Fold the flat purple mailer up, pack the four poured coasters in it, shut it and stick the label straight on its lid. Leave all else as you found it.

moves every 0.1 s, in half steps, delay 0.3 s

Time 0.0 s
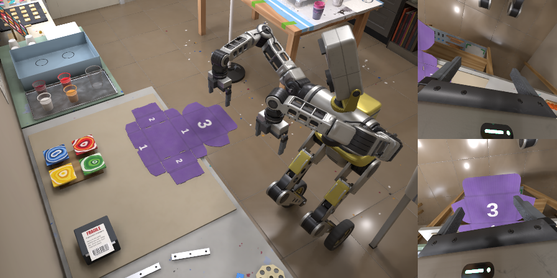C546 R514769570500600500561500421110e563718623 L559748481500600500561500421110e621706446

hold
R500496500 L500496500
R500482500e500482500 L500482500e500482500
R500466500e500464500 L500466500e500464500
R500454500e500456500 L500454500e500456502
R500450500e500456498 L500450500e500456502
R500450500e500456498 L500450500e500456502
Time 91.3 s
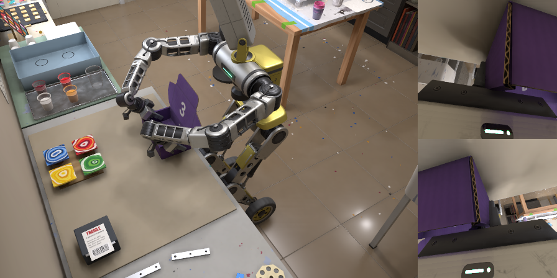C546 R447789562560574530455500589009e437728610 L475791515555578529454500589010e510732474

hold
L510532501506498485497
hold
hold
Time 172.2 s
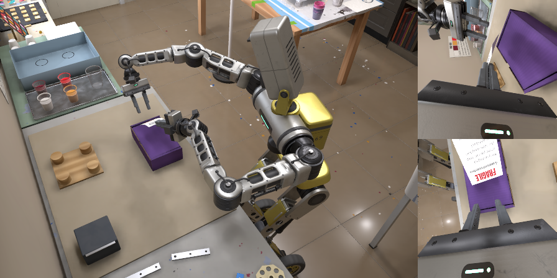C546 R433762542530582451413502450035e488716580 L451748510426538555520591464000e517730412

R503506497 L498566501e504548501
R500500498500502500500 L500564500e506544500
L500556498e506538501
L503546495e510536494
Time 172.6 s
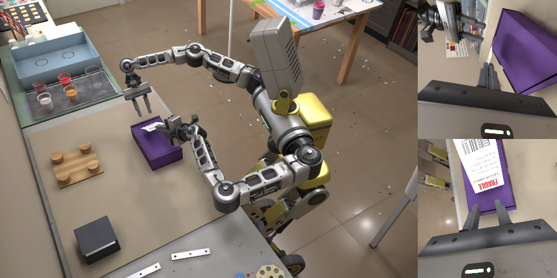C546 R434765540530582451413502450035e488717581 L450756511426538555520591464000e516737414

L504536491e510530492
L504520493e506512493
hold
hold
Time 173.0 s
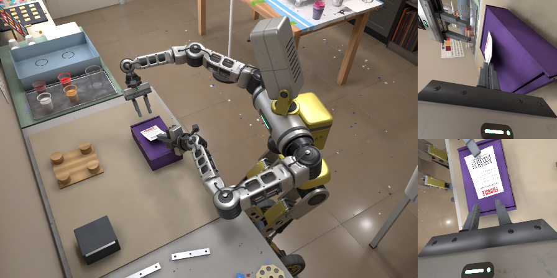C546 R434765540530582451413502451035e488717582 L451770511426538555520591464000e518746414

hold
hold
L500498500502504500500
L500496500502510500500
L498494500500512500500
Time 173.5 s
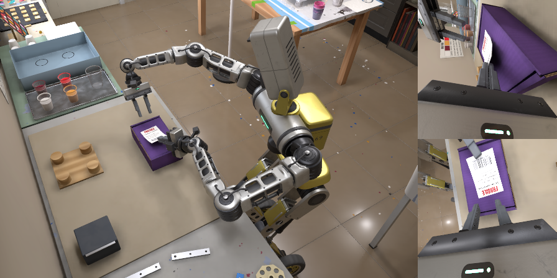C546 R434765540530582451413502451035e488717582 L451772510426538555520591464000e518747413

L500496500500510500500
hold
hold
L500498500
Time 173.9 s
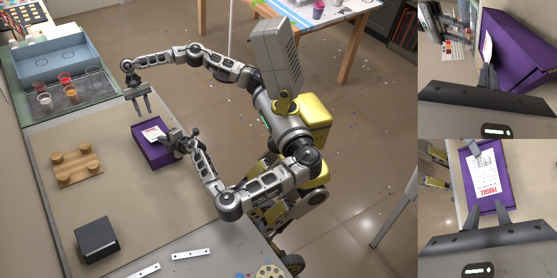C546 R434765540530582451413502451035e488717582 L451771510429538559518591464000e519745411

hold
hold
hold
R517510467 L500506498
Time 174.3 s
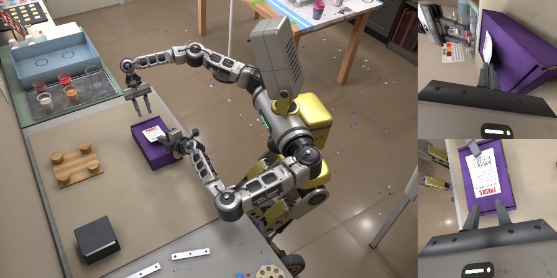C546 R434765540530582451413502451035e488717582 L451771510430537561517591464000e519745411

R535522437 L500510498
R535538437 L500510498
R527548451 L500510498
R515534475 L499512498
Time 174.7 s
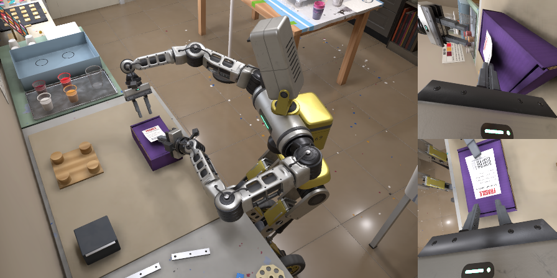C546 R435766537530582451413502451035e489717583 L451771510430537561517591464000e519745411

R504512493 L500510498
R500506500 L500506498
R500510500
R500512500
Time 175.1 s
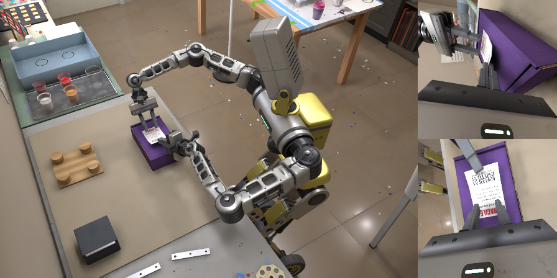C546 R441775526530582451413503451035e489718584 L451773509430537561517592464000e519747410

R500512500
hold
L500500500498500500510
L502498500498500501509
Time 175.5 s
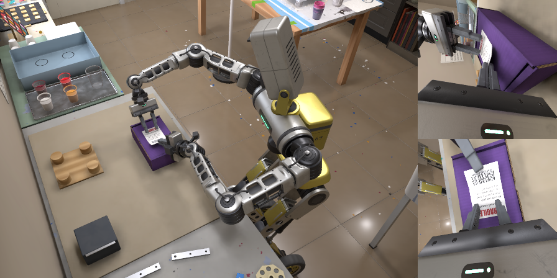C546 R442776526530582451413502451035e489719584 L451774509430537561517592464000e520748410

L502500500
hold
L502500499
L505500489
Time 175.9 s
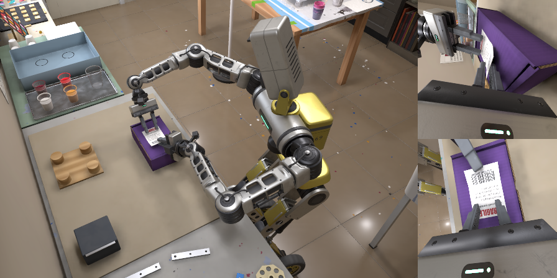C546 R442777526530582451413502451035e489719584 L451774509430538561517591463009e519747411

L512498478
L516498469500492500500e515502475
L520500464500484500492
L519500468
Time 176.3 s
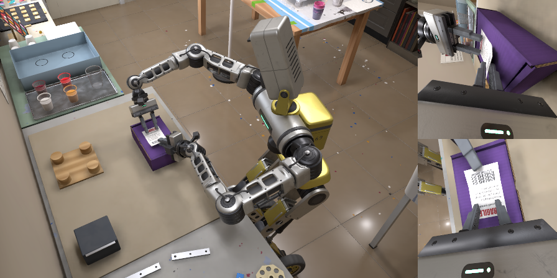C546 R442777526530582451413502451035e489720584 L452774508430538561517591463008e520747410

L515502473500496500500
L508510485
R502504499 L501516496
R510504484
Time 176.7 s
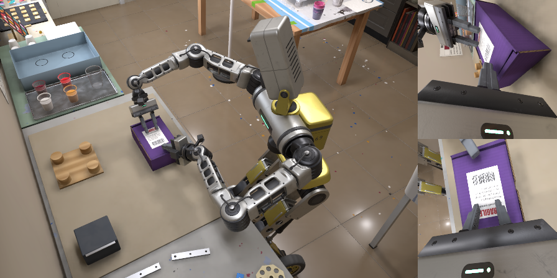C546 R442777526530582451413502451035e489719584 L455774502426538556520591464000e524749404

R519504468e499490496 L500504500
R523506456
R524504455 L500504500500500498500
R526504455
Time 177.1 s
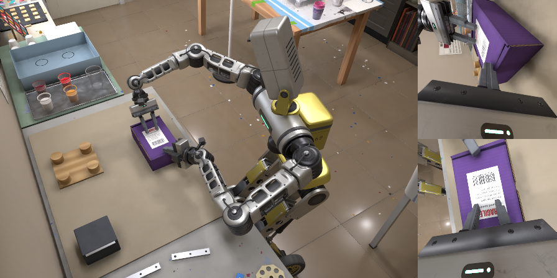C546 R442777526530582451413502451035e489719584 L457776499425537555520591464000e526751402

R525504457
R523504456
R525504457
R523504456
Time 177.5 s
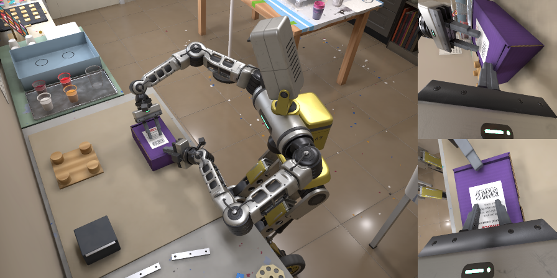C546 R447777516530582452413503451035e489717583 L457775499425537555520591465000e526751402

R520504462
R501504494e499498498
R482504529e502500507
R471504550
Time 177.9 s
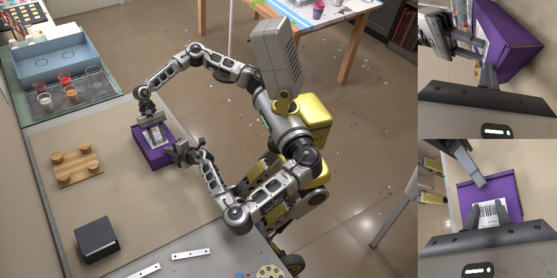C546 R452777508530582451413503451035e488716581 L457776499425537555520591465000e526751402

R467504556
R467506558
R467506558
R467506558
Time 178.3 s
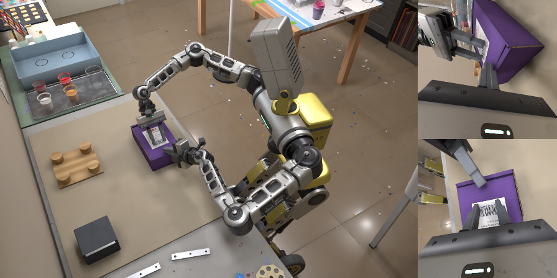C546 R451777510531581451413503451035e488716582 L457776499425537555520592465000e526751402

R467506558
R466506559
R469506556
R480506538
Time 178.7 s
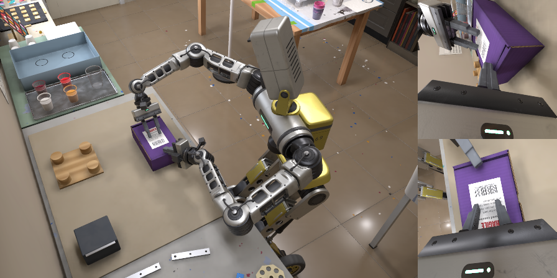C546 R445777521531581450413503451035e489719584 L457776499425537555520592465000e526751402

hold
hold
hold
R496492509 L498490500
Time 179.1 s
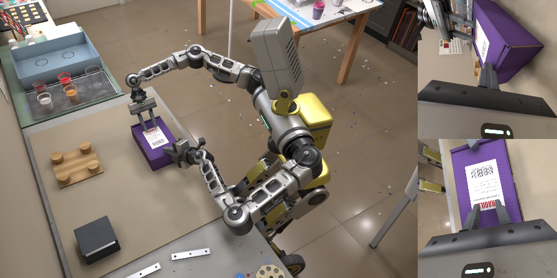C546 R439777530530581450413503451035e488720584 L457776499426537555520591465000e526751402

R496478516 L501474496500500500540
R510458535e517474523 L512454478e508462475
R524442558 L525444459e520448455
R531438566 L529440450
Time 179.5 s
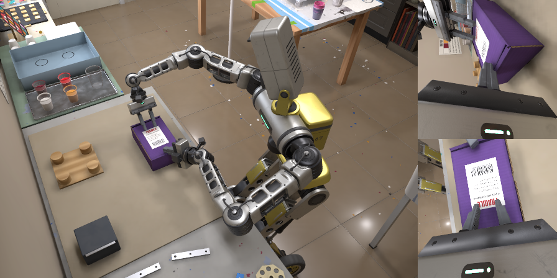C546 R439777531531582451413503451035e489720584 L457775499426538555520591465000e525751402

R530440568 L530442448
R530440568 L528442447
R529444563 L526446453
R517466537 L517468473
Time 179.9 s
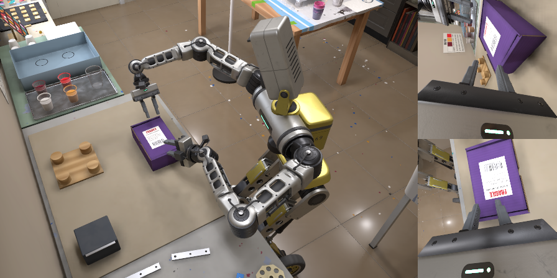C546 R443765541530582451413502451035e495715592 L461764491425537555520592465040e529741394

R505490512 L504490491
hold
hold
hold
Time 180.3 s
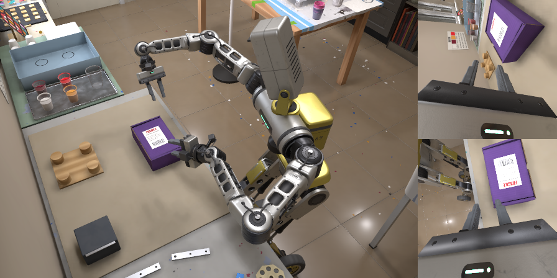C546 R449755553529582451413502451035e502713600 L467753482425537555520592465040e537733386

hold
hold
hold
hold
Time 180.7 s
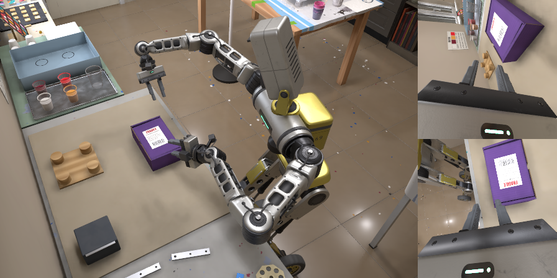C546 R449754554530582451413502451035e502713600 L467753482426537555520591465040e537733385

hold
hold
hold
hold
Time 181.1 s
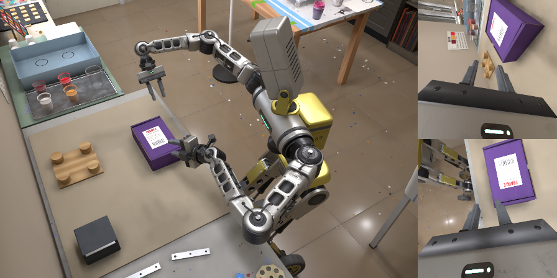C546 R449754554530582451413502451035e502713600 L467753482426537555520591465040e537733385

hold
hold
hold
hold
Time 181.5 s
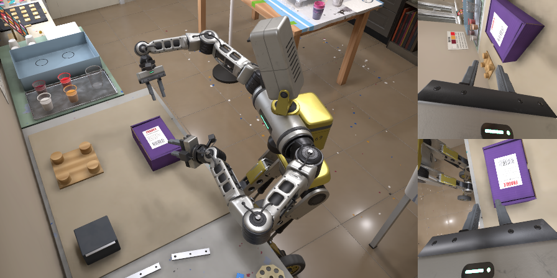C546 R449754554530582451413502451035e502713600 L467753482426537555520591465040e537733385

done
